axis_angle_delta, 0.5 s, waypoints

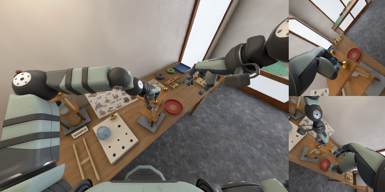R 363 -171 562, 1 0 -100, 92 39 1, 34, tips 13 16 104, 20 63 105, 5 63 105, -8 34 55. L 465 -60 376, 10 -11 -99, -66 74 -15, 0, tips 18 -37 68, 14 -41 105, 5 -36 62, -9 -34 55. Base. Head 0 49. Camera 132 -1 780, 66 0 -75, 0 -100 0

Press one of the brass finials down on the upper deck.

right position: 0.0 0.0 0.0; rotation: -0.99 -0.13 0.03 0.1; gripper: 3.4; thumb: 0.0 0.0 0.0; index: 0.0 0.0 0.0; middle: 0.0 0.0 0.0; ring: 0.0 0.0 -0.1
left position: -0.1 0.1 -1.9; thumb: 0.0 0.0 0.0; index: 0.0 0.1 0.0; middle: 0.0 0.0 0.0; ring: 0.0 0.0 0.0
base: 0.0 0.0 0.0
